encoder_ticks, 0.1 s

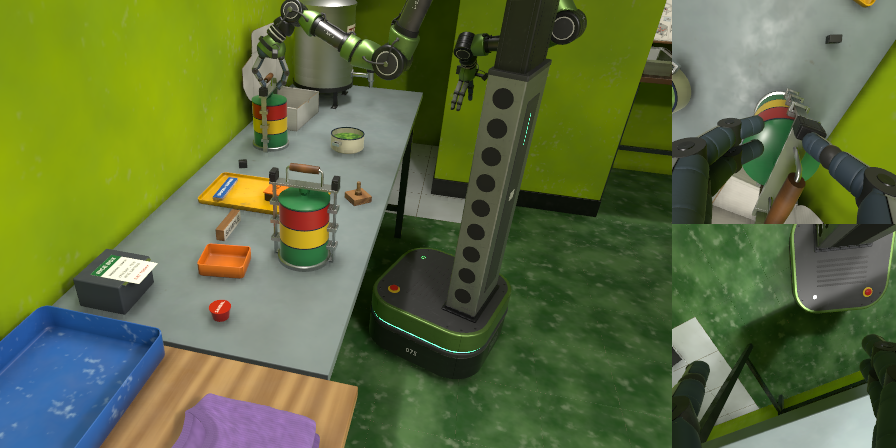R joints 1 -49 126 -41 -79 -83, 144 -294 912, 0 0 -100, 0 100 0, 126, tips 0 -75 146, 12 74 147, -12 74 147. L joints 9 12 100 -22 -77 -148, 579 340 1044, 3 2 -100, 74 67 4, 32, tips 0 25 144, 12 -25 147, -12 -25 146. Torso joints 782. Base. Camera -546 1665 1566, 46 -72 -52, -83 -56 3
2065,1490,3482,1583,1147,1108,126,0,-75,146,12,74,147,-12,74,147,2147,2189,3189,1795,1176,359,32,0,25,144,12,-25,147,-12,-25,146,782,0,0,2048

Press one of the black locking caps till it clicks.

2063,1490,3485,1583,1143,1107,126,0,-75,146,12,73,147,-12,74,147,2152,2199,3195,1811,1142,345,36,0,28,147,12,-25,147,-12,-24,147,781,0,0,2048
